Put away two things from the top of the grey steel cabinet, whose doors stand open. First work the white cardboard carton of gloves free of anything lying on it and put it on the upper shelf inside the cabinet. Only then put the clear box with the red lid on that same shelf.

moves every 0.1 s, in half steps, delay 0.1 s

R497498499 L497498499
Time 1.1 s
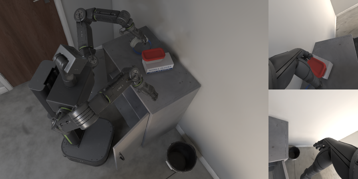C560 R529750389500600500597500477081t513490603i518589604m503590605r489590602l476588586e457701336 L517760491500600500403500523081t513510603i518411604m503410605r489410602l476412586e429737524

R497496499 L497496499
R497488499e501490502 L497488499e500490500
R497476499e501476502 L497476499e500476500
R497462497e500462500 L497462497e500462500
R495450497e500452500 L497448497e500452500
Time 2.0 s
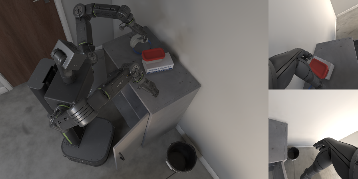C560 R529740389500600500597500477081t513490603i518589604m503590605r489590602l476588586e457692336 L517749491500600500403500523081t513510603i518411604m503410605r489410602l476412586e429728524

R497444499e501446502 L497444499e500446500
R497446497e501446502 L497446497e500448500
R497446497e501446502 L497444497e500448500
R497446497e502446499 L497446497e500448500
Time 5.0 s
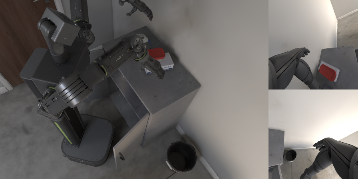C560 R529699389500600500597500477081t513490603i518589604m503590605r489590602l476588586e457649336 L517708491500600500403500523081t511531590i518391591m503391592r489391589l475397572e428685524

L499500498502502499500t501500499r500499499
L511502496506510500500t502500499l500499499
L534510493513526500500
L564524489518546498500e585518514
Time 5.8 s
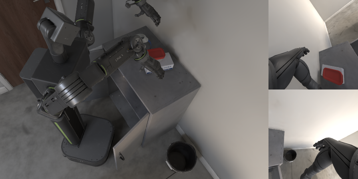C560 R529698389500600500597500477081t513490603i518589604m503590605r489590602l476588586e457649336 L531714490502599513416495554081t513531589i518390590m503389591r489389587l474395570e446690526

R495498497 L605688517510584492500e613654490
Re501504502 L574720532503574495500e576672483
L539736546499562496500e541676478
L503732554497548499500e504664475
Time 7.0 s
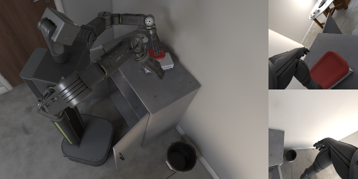C560 R529698389500600500597500477081t513490603i518589604m503590605r489590602l476588586e456649336 L548782502516598510474495596081t513531589i518390590m503389591r489389587l474395570e464740521

L496498499t500499502i500502501m500502502r500502502l501502502
L495512497t500495505i500505504m500505504r500505504l501504505e502500499
L495532497r500505504e504496501
L495550497501502502500i500504503m500505504r500505504l501503503e506496500
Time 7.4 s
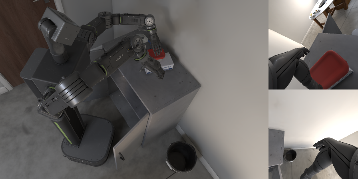C560 R529698389500600500597500477081t513490603i518589604m503590605r489590602l476588586e456649336 L548783502516598509474495596081t513530591i518392591m503391592r489391589l475397572e464740521

L495560497i500504504m500504504r500505504l501504504e508500497
L495562497t500499501i500504503m500504504r500504503e508510493
L497560497t500499501r500503502e507520489
L497556497500500500500t500497502i500502501m500502501
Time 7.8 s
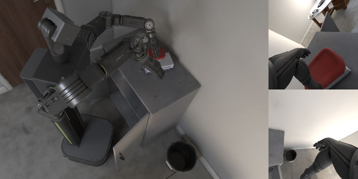C560 R529698389500600500597500477081t513490603i518589604m503590605r489590602l476588586e456649336 L548792502515598509475495597081t513526594i518397596m503397597r489397594l476401577e465739521

L495550497i500501501m500502501
L497536497t500490505i500507503m500505501
Lt499499501i500500501m500500499
Li500499499m500499499
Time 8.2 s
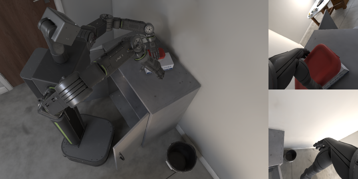C560 R529698389500600500597500477081t513490603i518589604m503590605r489590602l476588586e456649336 L548801502515599509475495597081t513522597i518400598m503400599r489398595l476402577e465743519

Li500497499
Li500499499m500499500
hold
Li500501500
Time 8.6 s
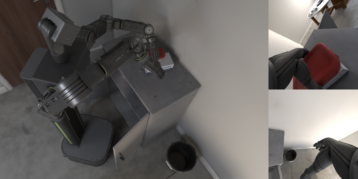C560 R529698389500600500597500477081t513490603i518589604m503590605r489590602l476588586e456649336 L548802502515598509475495597081t512522597i518399597m503399598r489398595l476402577e465744519

hold
L493496498
L493494498
hold
L495496497
hold
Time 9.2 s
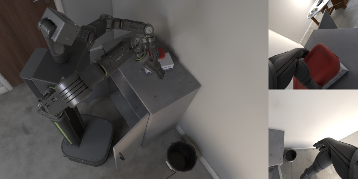C560 R529698389500600500597500477081t513490603i518589604m503590605r489590602l476588586e456649336 L547801502515598509475495597081t512522597i518400597m503399598r489398595l476402577e465744519

hold
Li500499500
Lt501494504i500505504m500506504r500506504l500505504
Lt500488507i500510507m500511507r500511507l500510508
Li500513507m500512506r500512507l500510508
Lt500500499i500505502m500505502r500506504l500506504
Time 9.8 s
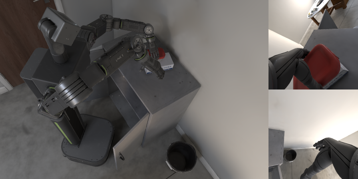C560 R529698389500600500597500477081t513490603i518589604m503590605r489590602l476588586e456649336 L547801502515598509475495597081t512519599i518400599m503404602r489403598l476406581e465744519

Lt501494501i500509503m500497497r500501500
Lt501492502m500496497r500501500
Lt500491503i500505502m500499499
Lt499493503i500505503m500502501l500501501
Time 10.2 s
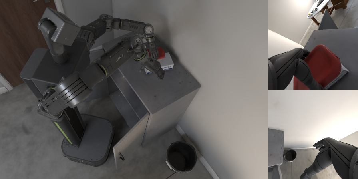C560 R529698389500600500597500477081t513490603i518589604m503590605r489590602l476588586e457649336 L547801502515598509475495597081t513518599i518405600m503406602r489408601l476412586e465744519

Lt499493502i500507503
hold
Lt499491502i500511504m500502500
Lt499491503m500502501r500503501
R496504501 L497496499t498490503i500510504m500503501l500502501
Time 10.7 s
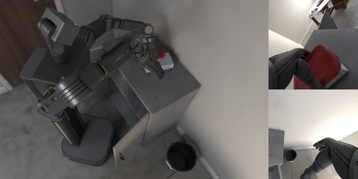C560 R529698389500600500597500477081t513490603i518589604m503590605r489590602l476588586e457649336 L547801502515598509475495597081t513515600i518403600m503407603r489407601l476412586e465744519

R496524508505504503500 L497478499t498489503i500511504
R496552518511508507500 L494460500500498500500t498487503r501503501
R495584529519512513500 L479448505500492500500t498486503i500512504m500504500r501504501
R494608538523516518500e546530518 L458450508500484500500
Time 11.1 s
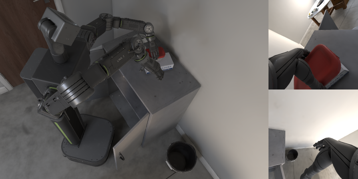C560 R529703391498600503597503475081t513490603i518589604m503590605r489590602l476588586e458650336 L547797502515598509474495596081t513514601i518404600m503407603r490407601l476413586e465742520

R491618543525518519500e551534521 L434464510500476500500t498485503i500513505m500506501r500505501e423478528
R490620546525518519500e554538522 L412478515500468500500e396514516
R490622546527518518500e566556509 L392490524500462500500
R492628545530520520500e572570507 L380492532500454500500
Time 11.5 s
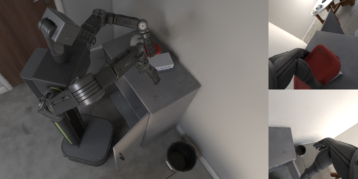C560 R528722399488598517593517467081t513490603i518589604m503590605r489590602l476588586e465655339 L537792503514599511461495592081t513514601i518403600m503407603r490407601l476413586e454738525

R493634547530520521500 L373492536501452502500
R493636547530520521500e574590507 L370492540501448502500
R491636549530520521500e571596510 L370494548501448502500t497486503i500514505r501504501
R491636549530522520500e568606507 L372498558501450502500e363542438
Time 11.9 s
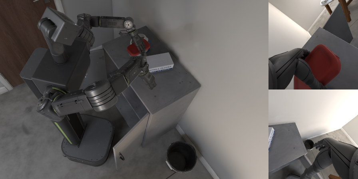C560 R527744408479591535586534461081t513490603i518589604m503590605r489590602l476588586e477667340 L517791509510599514438495578081t513514601i518403600m503407603r490407601l476413586e429745522

R491636549530522520500e561618507 L377502573501452502500e382542430
R491636549530522520500e556628504 L383504586501452502500e399532433
R492638551530520521500e550640504 L390506594501454502500e416514444
R492638551530520521500e540654501 L394508599501454502500e427502453
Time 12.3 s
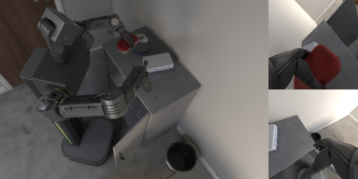C560 R526766417474581552575551458081t513490603i518589604m503590605r489590602l476588586e487685341 L498791522506598516419495559081t513514601i518403600m503407603r490407601l476413586e408751512

R491636549530520520500e527670499 L398520600500456500500e441502456
R493632547527520518500e512678498 L403534596500458500500e457516453
R492614539524518515500e501654504 L423566572500468500500e483544451
R493592530519514513500e492622507 L448598545500478500500e506558454
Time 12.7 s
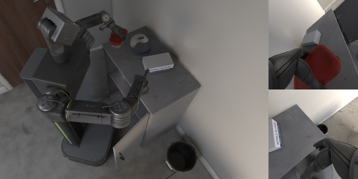C560 R525787426471568567564566460081t513490603i518589604m503590605r489590602l476588586e493711341 L482794538502598517407495537081t513514601i518403600m503407603r490407600l476413586e398752504

R496560518513510506500e492578507 L475610519
L491602503
L496580499
L497556497
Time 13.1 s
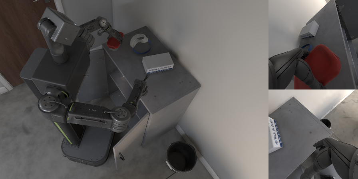C560 R524797429472562573559571462081t513490603i518589604m503590605r489590602l476588586e492727342 L477811542501599517405495531081t512514601i518404600m503407603r490407600l476413586e399760497

R497498497500500500500 L497534497
hold
hold
hold
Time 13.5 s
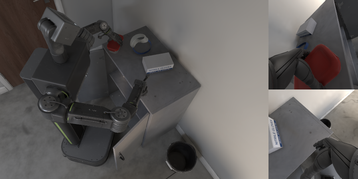C560 R524797429472562573559571462081t513490603i518589604m503590605r489590602l476588586e492727342 L477817542500599517405495531081t512514601i518403600m503407603r490407600l476413586e400763496

Lt498487503i500513505m501506501r499504501
hold
hold
R496498499 L499500498
hold
hold
R497498497
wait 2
R494504494506504504500 Lt498489502i499511504m500505501l501502501
R487512492511508509500 L497498499t499496501i500504502m500502500r500501501l501500500
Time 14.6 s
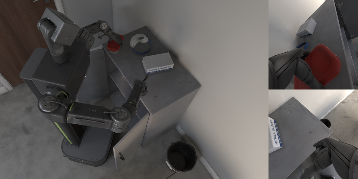C560 R524797429472562573559571462081t513490603i518589604m503590605r489590602l476588586e492727342 L477817542501599517405495531081t512515601i518403600m504407603r490407600l476413586e400763496

R480524485520514515500 Lt500501500i500499500m500499500r500499500l500499500
R475532481525518519500 L497496499t500502499i500499499m500499499r500499499l500499499
R470536479530522521500 Lt500502499i500500499m500498499r500499499
R467538477533522523500 Lt499502498i500500499m500498498r500498498l500497498
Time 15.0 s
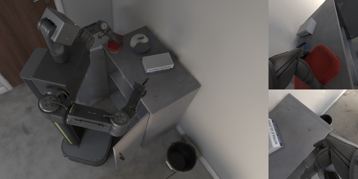C560 R522800428473554580551578465081t513490603i518589604m503590605r489590602l476588586e490732337 L477817542501599517405495531081t513516600i518400599m504406602r490406600l477413586e400763496

R467538477533524523500 L497496499t499503498i500496497m500496497r500495497l499494496
R467540477534522525500 L497494499t500510493i500492494m500490493r500489493l498485488
R468540479534524525500 L497482499t499512491i500490491m500486490r500486490l498485487
R468540479534524525500 L499466498t501510491i500493494r500489491
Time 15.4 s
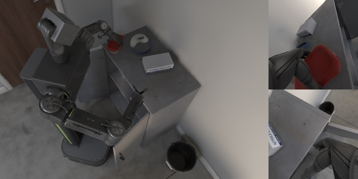C560 R517806425478535591536590475081t513490603i518589604m503590605r489590602l476588586e485742329 L477817542501599517405495531081t512521598i518397596m504401599r490401596l476408583e400763496

R466540480534524525500 L509440495500504500500
R466538480533522523500 L521424489500508500500l499496495
R466540480533522523500 L554432471500518500500
R466540480533522523500 L584458455500528500500r500499500
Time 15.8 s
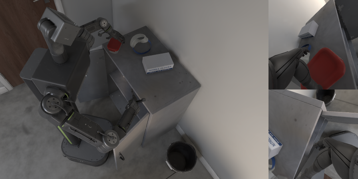C560 R512812422487514598520597489081t513490603i518589604m503590605r489590602l476588586e476753323 L478809542501599517405495532081t513531589i518390590m504390591r490390588l475397572e399760498

R466540482533522523500 L609482442498536501500
R468538481531522523500 L619496439498540501500
R473532484525518519500 L623500438498540501500
R478524486520514515500 L623500438498542501500
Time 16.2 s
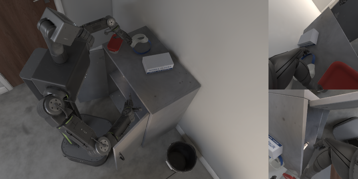C560 R507818419499495600507600505081t513490603i518589604m503590605r489590602l476588586e465765320 L494804534503599516413495548081t513531589i518390590m504390591r490389588l474395571e409759506

R484514491513510508500 L621500438499542498500e607478555
L621500438499542498500e612470551
L621502438499542498500e620472542
R497500499 L620502436497542499500e631480526
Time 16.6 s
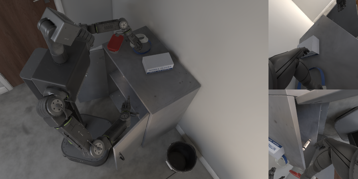C560 R505821418506487599501599513081t513490603i518589604m503590605r489590602l476588586e458770319 L515805524506599515426495567081t513531589i518390590m504390591r490389588l474395571e426757514

L623502438497542499500
L623500438497540499500
L621500438499540498500
L621498438499540498500e648486469
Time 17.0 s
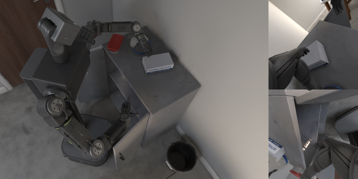C560 R505821418506486599501599514081t513490603i518589604m503590605r489590602l476588586e457770319 L535806514509599511444495583081t513531589i518390590m504390591r490389588l474395571e448754517

L619498439497540499500e650480456
L614498443497538499500e648474444
L595496451499532498500e630474442
L575494460499524498500e604476444
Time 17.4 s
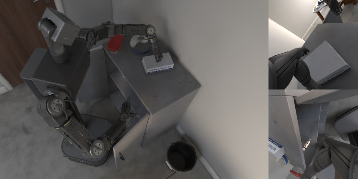C560 R505821418506486599501599514081t513490603i518589604m503590605r489590602l476588586e457770319 L555806505510599508464496593081t513531589i518390590m504390591r490389588l474395571e472752512

L544494475501516497500e565482461
hold
hold
L497498499499500498500
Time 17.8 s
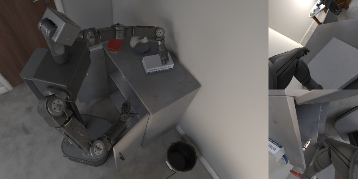C560 R505821418506486599501599514081t513490603i518589604m503590605r489590602l476588586e457770319 L565806500512599507475496597081t513531589i518390590m504390591r490389588l474395571e485748505

hold
hold
hold
L499514496
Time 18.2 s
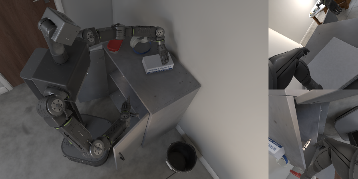C560 R505821418506486599501599514081t513490603i518589604m503590605r489590602l476588586e457770319 L565806500513599507475497597081t513531589i518390590m504390591r490389588l474395571e485748505

L499530496
L499544496
L499546498
L499544498
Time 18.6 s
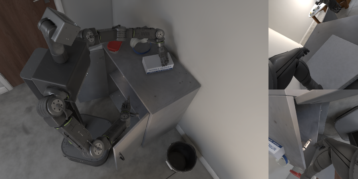C560 R505821418506486599501599514081t513490603i518589604m503590605r489590602l476588586e457770319 L565811500513599506475497597081t513531589i518390590m504390591r490389588l474395571e487750503

L497538499
L497524497
hold
L495502497
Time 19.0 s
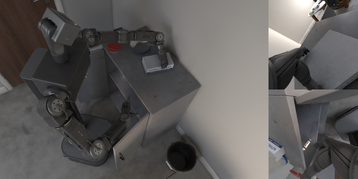C560 R505821418506486599501599514081t513490603i518589604m503590605r489590602l476588586e457770319 L565817500512599506475497597081t513531588i518390590m504390591r490389588l474395571e490751498

hold
hold
hold
Lt500495506i500506505m500505505r500506505l502505506
Lt500490510i500511509m500511509r500512509l502510510
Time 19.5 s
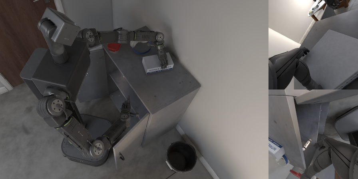C560 R505821418506486599501599514081t513490603i518589604m503590605r489590602l476588586e457770319 L565817499512599507475496597081t513531588i518390590m504390591r490389588l474396571e490751498

Lt500489509i500512509m500512509r500513509l502510510
Lt500497502i500503502m500502501r500505503l500502502
Lt500497501i500501499m500496496
Lt501496502
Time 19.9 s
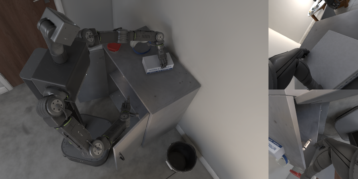C560 R505821418506486599501599514081t513490603i518589604m503590605r489590602l476588586e457770320 L565817500513599507475496597081t512529592i518396596m504398598r489398595l476404579e490751498

Lm500498498r500499500l500499499
hold
Lt500496502r500501500
Lr500502501
hold
Lt500495504r500501500
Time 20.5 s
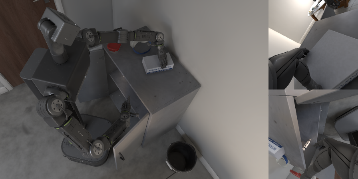C560 R505821418506486599501599514081t513490603i518589604m503590605r489590602l476588586e457770319 L565817500512599507475496597081t512529590i518396594m504395595r490398595l476403579e490751498

hold
L485502492500492500500
L472502486500482500500r500499500
L457502479497472499500t501496502i500501501
L447500475497466499500t505497502r500501501
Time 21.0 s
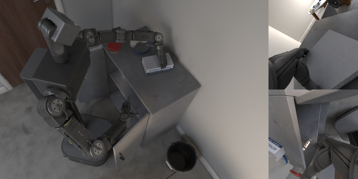C560 R505821418506486599501599514081t513490603i518589604m503590605r489590602l476588586e457770319 L564817499512599509472495596081t510528592i518396594m504395595r489396594l476403579e486752501

L440500474497464499500t507497502r500503501
L440500472497462499500t508497502i499502501
L441500469497462499500r499503501
L441500469497462499500t505496503r499501501
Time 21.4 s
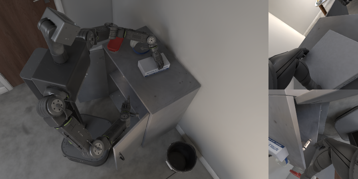C560 R505821418506486599501599514081t513490603i518589604m503590605r489590602l476588586e457770319 L555817495511599511452495587081t511529591i517396594m504395595r489396593l476403579e472753511

L441502469498462501500
L441502469498462501500i500501501e456456540
L443502469497462499500r500503501
L443502469496462499500t504497502
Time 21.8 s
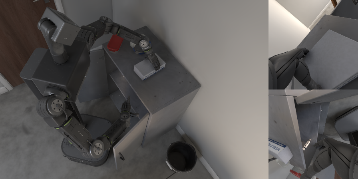C560 R505821418506486599501599514081t513490603i518589604m503590605r489590602l476588586e457770319 L547817491508599514435495575081t511528592i517395594m504395595r489395593l476403579e462748518

L442502467496462499500
L442502465496462499500r500502501
L442502465497462499500r500501501
L442502465497460499500t505496503
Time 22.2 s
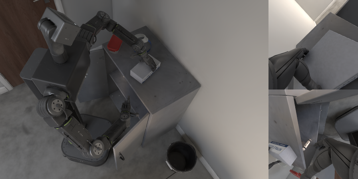C560 R505821418506486599501599514081t513490603i518589604m503590605r489590602l476588586e457770319 L538817486505599514421496561081t511529591i517395594m504395595r489396593l476403579e457741522

L442500467499460498500r500502501
L443500469499460498500
L446500470499460498500t506497502r500503502
L446502470499460498500
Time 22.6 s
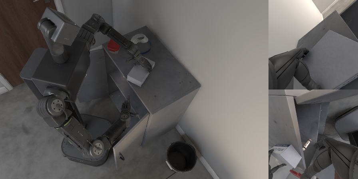C560 R505821418506486599501599514081t513490603i518589604m503590605r489590602l476588586e457770319 L529817481502599514410496543081t511529591i517395594m504395595r489396593l476403579e448747522

L445502468499460498500
L445502468499460498500
L447500467499462498500r500503502
L447500467499464498500t504496503
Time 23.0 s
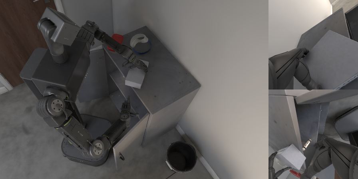C560 R505821418506486599501599514081t513490603i518589604m503590605r489590602l476588586e457770319 L521817477499599514403496523081t512529591i517395594m504395595r489396594l476403579e438756517

L449500468499470498500
L452502470500478500500r500504502
L454502471t502497502
L459502474i501502501
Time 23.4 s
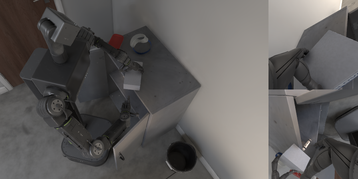C560 R505821418506486599501599514081t513490603i518589604m503590605r489590602l476588586e457770320 L514817472497599514400496507081t513529591i517395594m504395595r488396594l476403579e430763510

L470502480t501497502
hold
Lt500496502r501503501
hold
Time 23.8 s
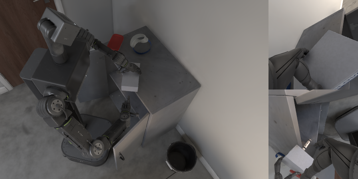C560 R505821418506486599501599514081t513490603i518589604m503590605r489590602l476588586e458770320 L510817469497599514400496506081t513529591i517395594m504395595r488396594l476403579e427765508

hold
L494500496t500498502i501501501r501502501
L495498497t500500501i500501500r500500501l500499500
L495496497t500501499i500499499m500499499r500499500l500499499
L495492497t501502498i500498499m500498498r500499499l500498498
L497474497
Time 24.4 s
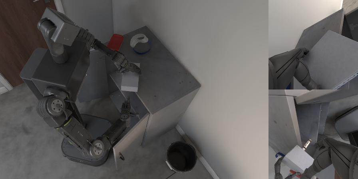C560 R505821418506486599501599514081t513490603i518589604m503590605r489590602l476588586e457771320 L509817469497599514400496506081t512529591i517395593m504394595r488395594l476403579e426765508

R498498501 L496454501l500499499
R498500513 L488432521499502498500t500500501
R501502527 L479424545497504499500t500500501i500499499m500498499r500495496l499496496
R503506546 L463440578496508501500i501499498r501495496l498494493
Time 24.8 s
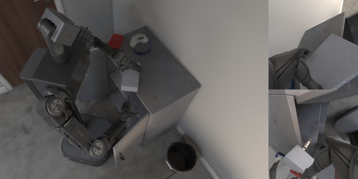C560 R505821418506486599501599514081t513490603i518589604m503590605r489590602l476588586e458771320 L509811470497599514400496506081t513530590i517393592m504393593r488394593l476401577e426762510

R502506556500502500500e524504545 L452464603494510502500i501498498e416408532
R502506556 L445484620494512502500e396424505
R503504546 L442494629494512502500e392444481
R501502527 L441496632494512502500t500500499e404458471
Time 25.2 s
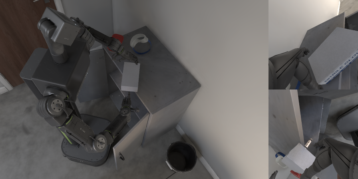C560 R506822427507486599501599514081t513490603i518589604m503590605r489590602l476588586e461771326 L501804487497599510401495512081t513530590i518391590m504391592r489390589l475397573e414748516

L441496632496512501500e420470468
L441496632496512499500e437482469
L443496631496512501500e453500467
L443496631494512502500e469524464
